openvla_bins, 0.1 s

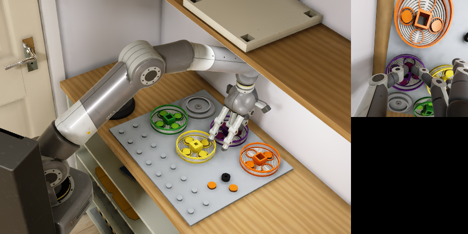R 216 36 1787, -4 74 67, -68 47 -56, 5, tips 0 -14 176, 30 110 168, 0 13 178, -30 110 168. Base. Camera 1283, 4 -74 -67

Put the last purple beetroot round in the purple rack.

127 134 132 128 128 128 0 128 128 128 128 128 128 128 128 128 128 128 128 128 128 128
